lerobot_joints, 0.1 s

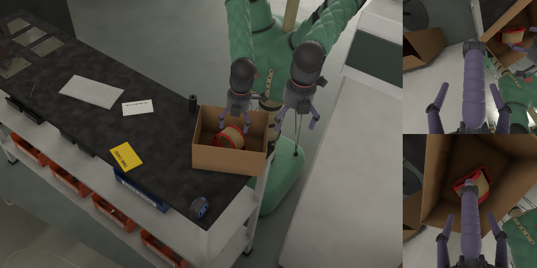R joints -31 49 23 56 -22 63 48, 585 131 162, 4 -2 -100, -10 -99 2, 84. L joints 6 39 -7 60 -20 85 7, 630 347 352, 0 0 -100, 20 -98 0, 102. Torso joints 346. Camera 1441 617 1223, -53 -39 -75, -60 80 1
{"right_j1.pos": -30.7, "right_j2.pos": 49.3, "right_j3.pos": 22.9, "right_j4.pos": 55.8, "right_j5.pos": -22.0, "right_j6.pos": 62.6, "right_j7.pos": 48.0, "right_grip.pos": 82, "left_j1.pos": 6.1, "left_j2.pos": 39.2, "left_j3.pos": -6.6, "left_j4.pos": 60.1, "left_j5.pos": -19.9, "left_j6.pos": 85.4, "left_j7.pos": 6.8, "left_grip.pos": 100, "t1.pos": 345.6}

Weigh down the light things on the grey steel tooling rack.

{"right_j1.pos": -30.2, "right_j2.pos": 34.2, "right_j3.pos": 29.4, "right_j4.pos": 69.4, "right_j5.pos": -29.8, "right_j6.pos": 55.9, "right_j7.pos": 51.4, "right_grip.pos": 70, "left_j1.pos": 6.0, "left_j2.pos": 39.2, "left_j3.pos": -6.6, "left_j4.pos": 60.1, "left_j5.pos": -19.9, "left_j6.pos": 85.3, "left_j7.pos": 6.9, "left_grip.pos": 100, "t1.pos": 345.5}
